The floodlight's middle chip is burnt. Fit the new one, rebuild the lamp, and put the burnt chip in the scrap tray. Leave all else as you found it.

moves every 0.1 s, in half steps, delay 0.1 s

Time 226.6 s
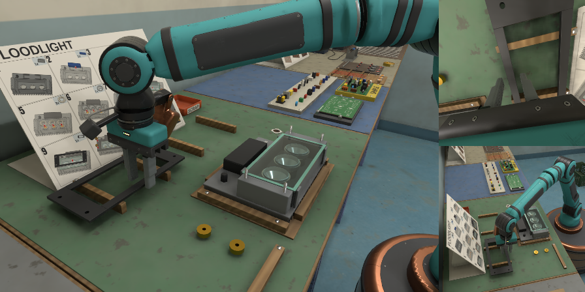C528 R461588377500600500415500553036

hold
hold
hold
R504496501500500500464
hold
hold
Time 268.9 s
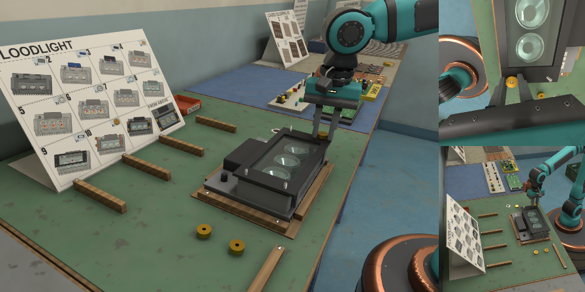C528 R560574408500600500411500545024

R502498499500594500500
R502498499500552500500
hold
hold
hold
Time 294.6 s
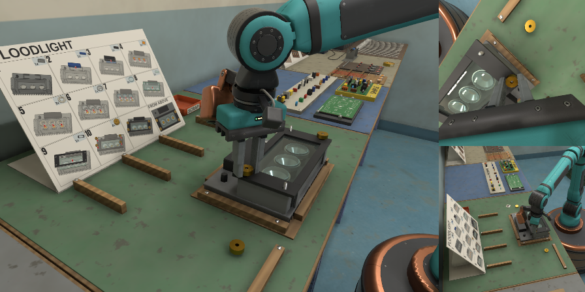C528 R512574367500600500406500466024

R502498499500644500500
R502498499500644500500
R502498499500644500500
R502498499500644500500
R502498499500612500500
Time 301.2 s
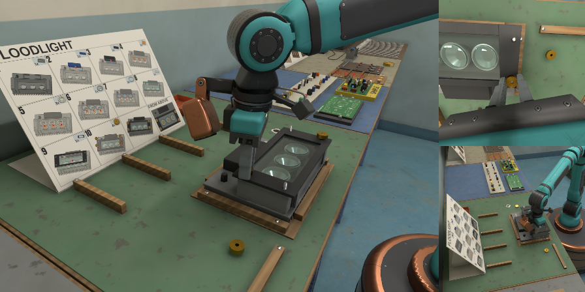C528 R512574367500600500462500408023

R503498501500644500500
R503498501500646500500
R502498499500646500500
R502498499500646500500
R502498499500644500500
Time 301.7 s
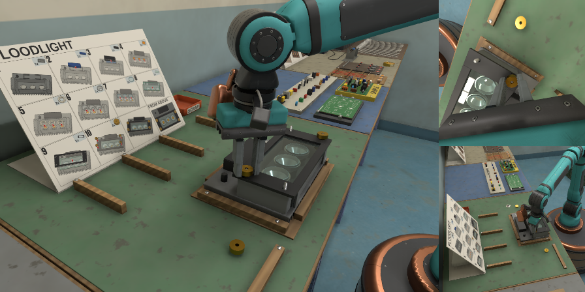C528 R512574367500600500401500487023

R502498499500644500500
R503498501500644500500
R503498501500644500500
R503498501500612500500
R503498501500566500500
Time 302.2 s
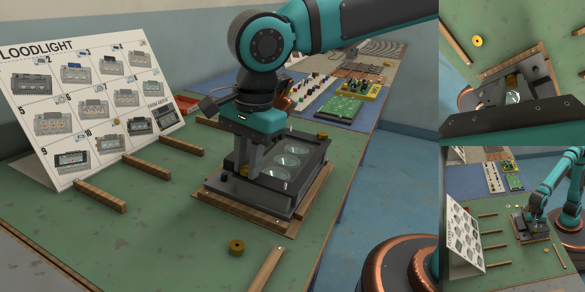C528 R512574367500600500439500579023

hold
R502498499500508500500
hold
hold
R502498499500494500510
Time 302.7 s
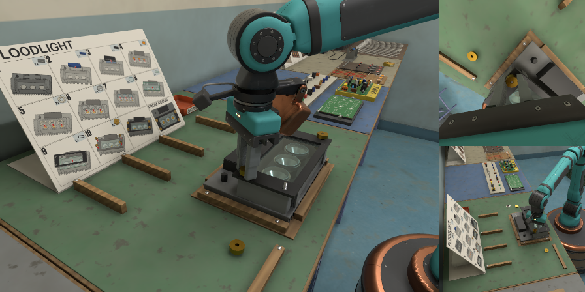C528 R512574367500600500464500593023

R503498501500482500509
R503496501500444500500
R504496501500404500500
R504496499500374500500
R502498499500362500500
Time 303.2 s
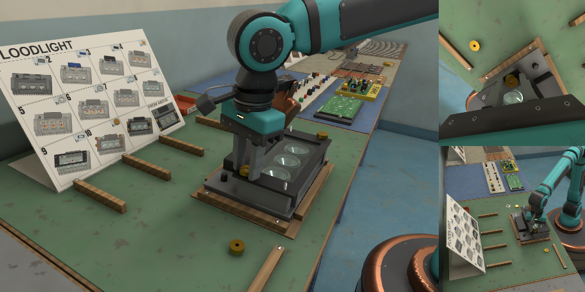C528 R512574367500600500434500575032

R502498499500358500500
R502496499501358502500
R504496499501358502500
R504496499501358502500
R502498499500356500500
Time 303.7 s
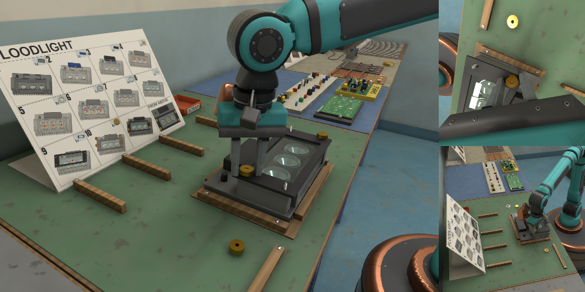C528 R512574367500600500402500483032

R503498501500356500500
R503498501500356500500
R503496501500358500500
R502496499498358501500
R502496499498358501500
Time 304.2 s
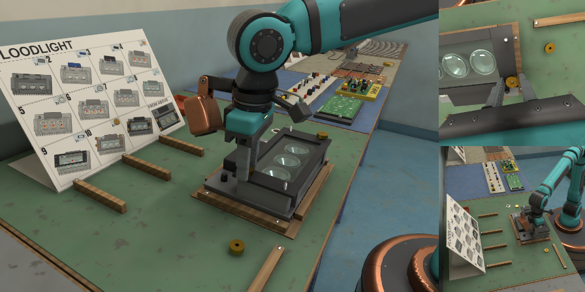C528 R512574367500600500475500403032

R502498499498358501500
R504498501500356500500
R502498499500356500500
R502496499500356500500
R502496499500358500500
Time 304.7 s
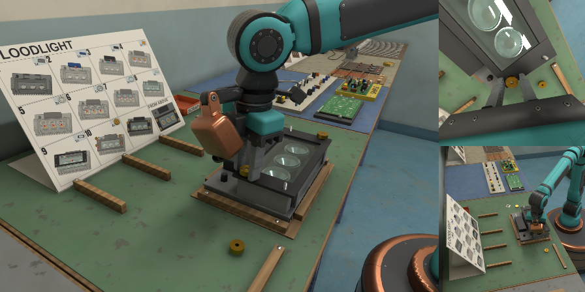C528 R512574367500600500563500422032

R503496501500366500500
R503498501500404500500
R503498501500448500500
hold
hold
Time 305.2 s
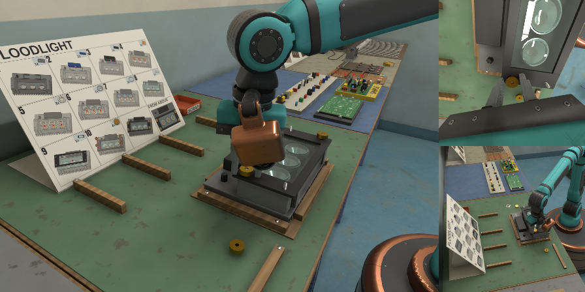C528 R512574367500600500599500483032

hold
hold
R502496499500506500468
R502496499500518500500
R504498499500554500500
R502498499500594500500
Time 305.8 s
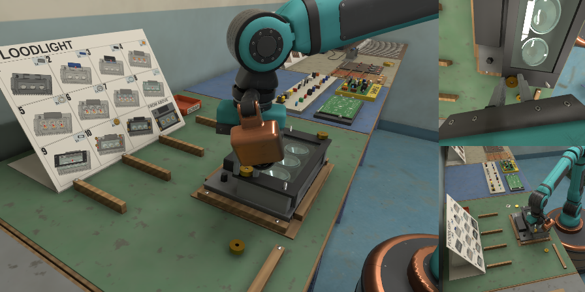C528 R512574367500600500598500478024

R502498499500622500500
R502498499500634500500
R502498499500638500500
R502498499501640502500
R502498499501640502500
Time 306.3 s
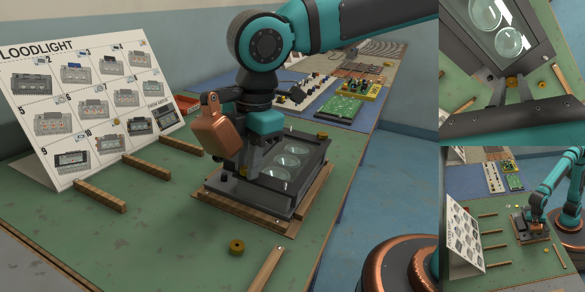C528 R512574367501600500546500411024

R502498499501640502500
R502498499500640500500
R502498499500640500500
R502498499500640500500
R503498501500640500500
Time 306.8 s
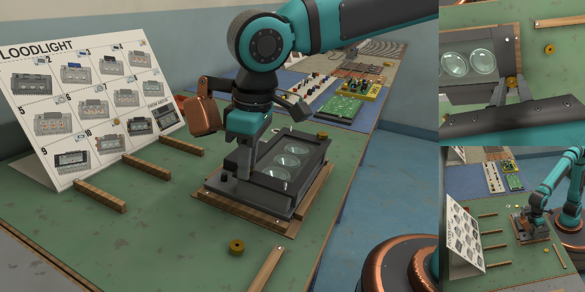C528 R512574367500600500449500414023

R503498501500640500500
R503498501500640500500
R502498499500642500500
R502498499502642499500
R502498499502642499500
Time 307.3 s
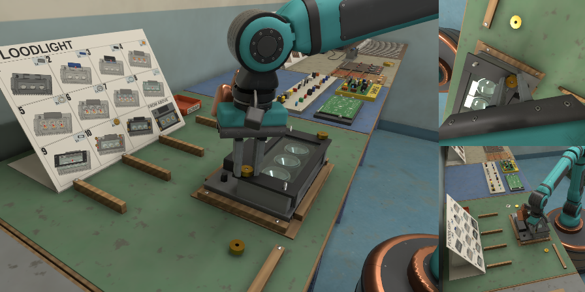C528 R512574367500600499400500496023

R502498499500634500500
R502498499500598500500
R503498501500556500500
hold
hold
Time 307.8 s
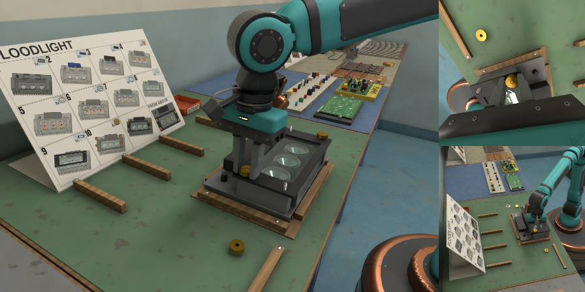C528 R512574367500600500422500563024

hold
hold
R502496499500502500520
hold
hold
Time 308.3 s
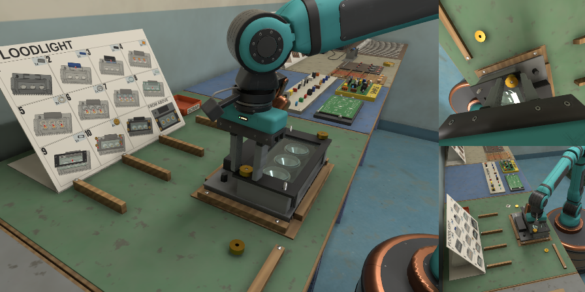C528 R512574367500600500423500564044

hold
R504492499
R504486499
R503478501
R503470501
R501462496500476500500
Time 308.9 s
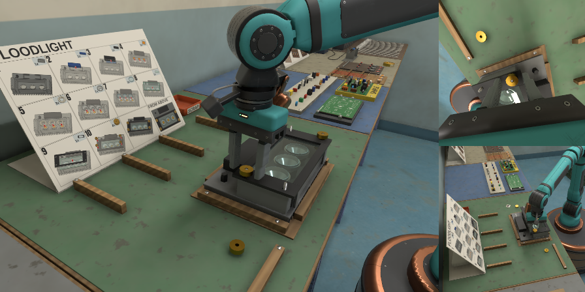C528 R512572367500600500423500564044

R500456483500430500500
R495456463500388500500
R491464440500364500500
R488476421500356500500
R486490409498352501500
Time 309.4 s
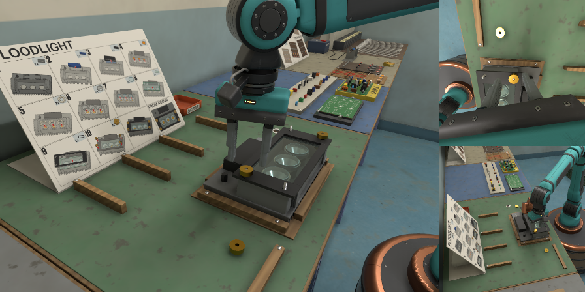C528 R511564361500600500400500507044

R486502409498352501500
R487516417498352501500
R490528431498354501500
R494540447498354501500
R497542463498354501500
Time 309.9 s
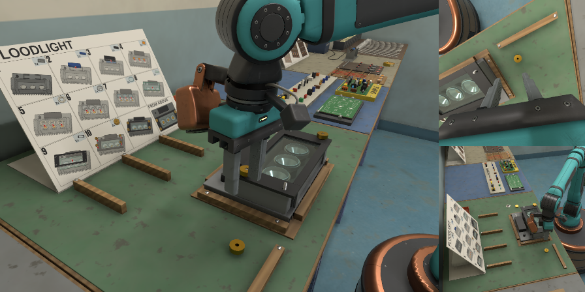C528 R508566345501600500437501422044

R498544477499356503500
R500540487499370503500
R502536493500394500500
R503526497500426500500
R501514497500460500500
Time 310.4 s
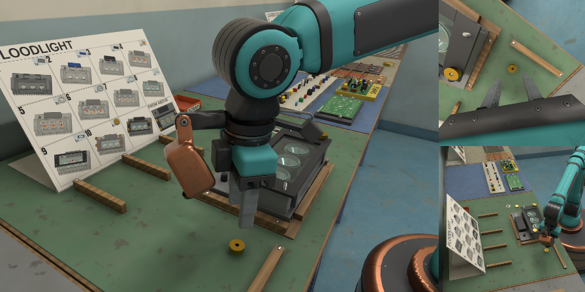C528 R507576340500600500535500406044

hold
hold
hold
hold
R503518501500514500500
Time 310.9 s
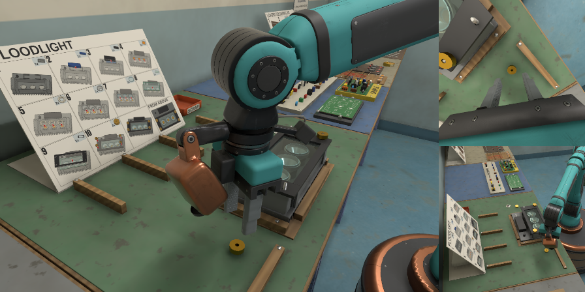C528 R507578339500600500545500411044

R504542501500526500500
R502564499500524500500
R502570499
R502562499
R502548499
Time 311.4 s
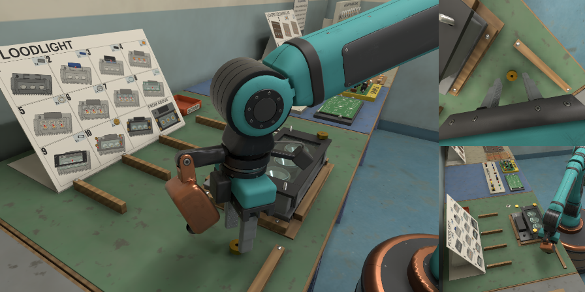C528 R507588339500600500534500406044

R502528499
hold
hold
hold
R502496499500502500460
R502496499500502500460
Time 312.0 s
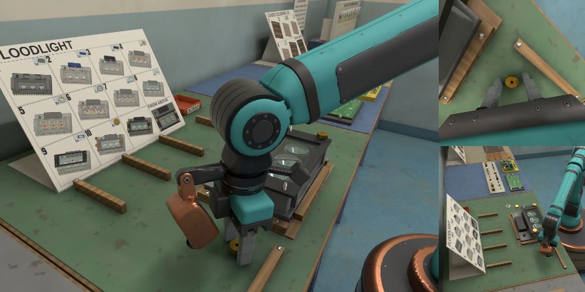C528 R507593339500600500534500406044

R502496499500500500462
hold
hold
R504486501
R504470501
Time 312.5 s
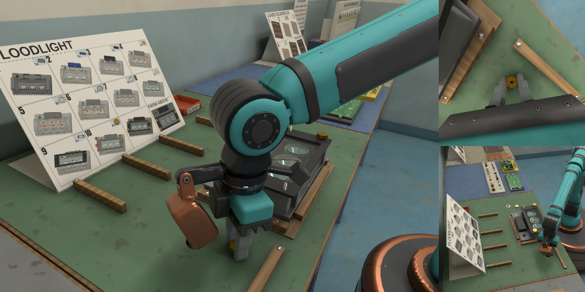C528 R507593339500600500534500406024

R503448501
R502432499500494500500
R503422501500458500500
R505420502500416500500
R510414505500386500500
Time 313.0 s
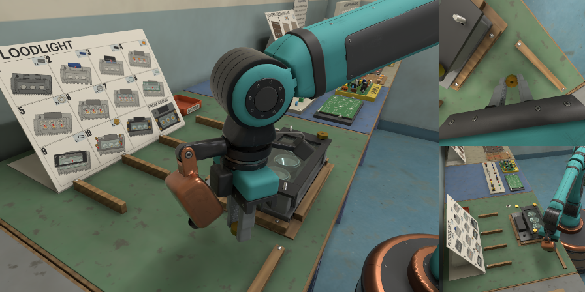C528 R507582339500600500545500411024

R517410511500374500500
R526412520500370500500
R536420529500368500500
R547438536500366500500
R556458542500366500500
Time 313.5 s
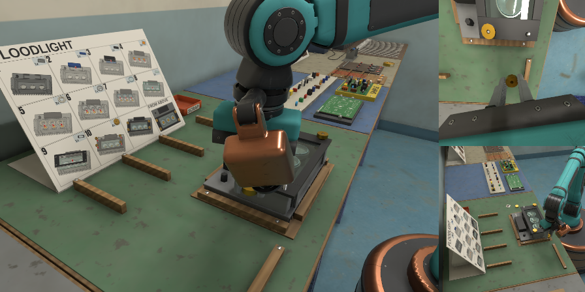C528 R512565343500600500598500482024

R556476543500368500500
R554488542500368500500
R550496539502368499500
R545500535502366499500
R539500531502366499500
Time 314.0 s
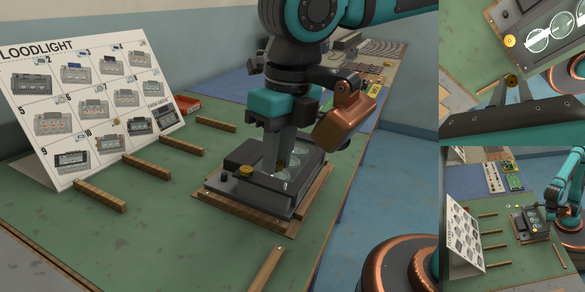C528 R522561352500600500571501570024

R532500524500372500500
R526504520500400500500
R523504515500432500500
R516504509502462499500
hold
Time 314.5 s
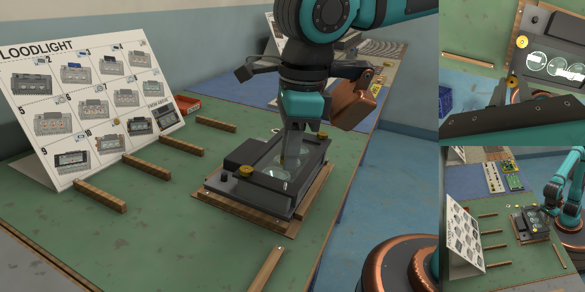C528 R528562357500600499505501600024

hold
hold
hold
R502512499
R502528499
R502542499
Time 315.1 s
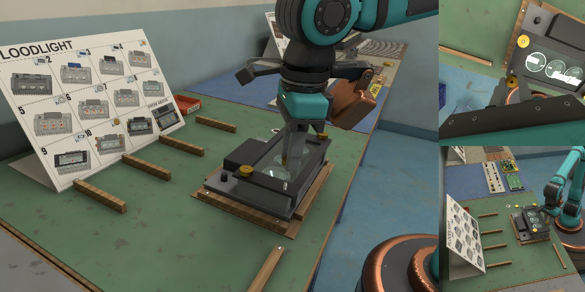C528 R528563357500600500500500600024

R503546501
R503542501
R503534501
R504520499
hold
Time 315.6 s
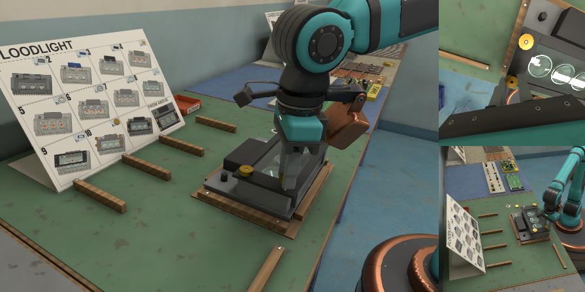C528 R528572357500600500500500600024

hold
R504500499500506500500
R502500499500518500500
R503500501500556500500
R503500501501594502500
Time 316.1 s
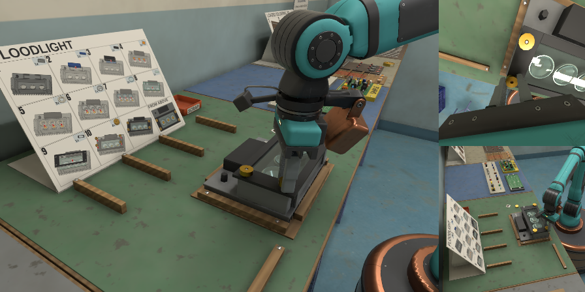C528 R528573357500600500506500600023

R503500501501624502500
R504500499500636500500
R504500499500640500500
R504500499500640500500
R502500499500640500500
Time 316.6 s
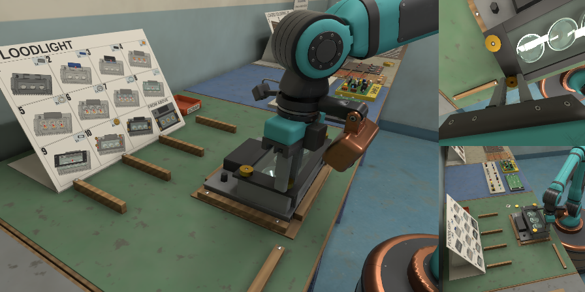C528 R528573357500600500575500567023

R502500499500642500500
R502500499500642500500
R502500499500642500500
R502500499500640500500
R502500499500640500500
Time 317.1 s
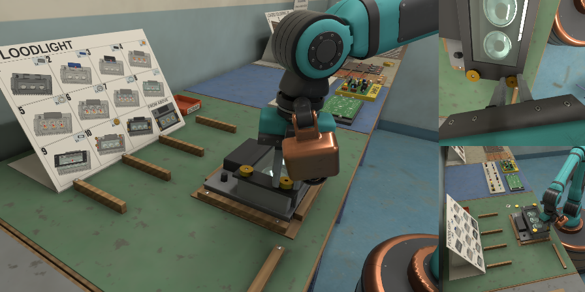C528 R528573357500600500596500472023

R502500499500640500500
R502500499500642500500
R502500499500642500500
R502500499500642500500
R502500499500640500500
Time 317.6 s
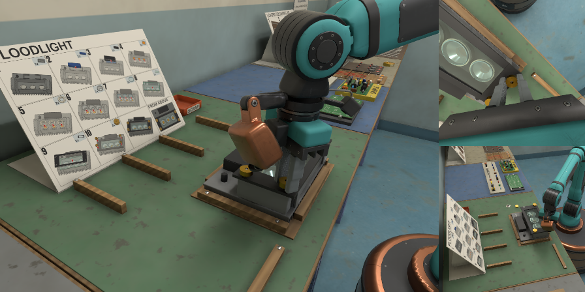C528 R528573357500600500528500404023

R502500499500640500500
R502500499500642500500
R502500499500642500500
R502500499500642500500
R502500499500640500500
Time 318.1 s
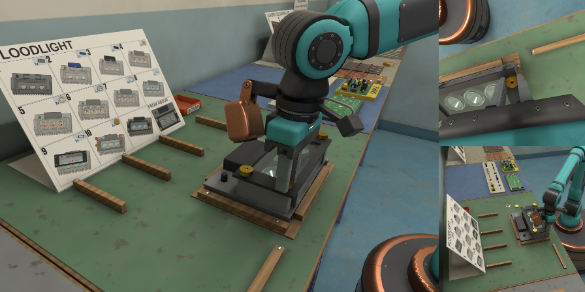C528 R528573357500600500426500433023

R502500499500640500500
R502500499500640500500
R503500501500642500500
R503500501500642500500
R503500501500642500500
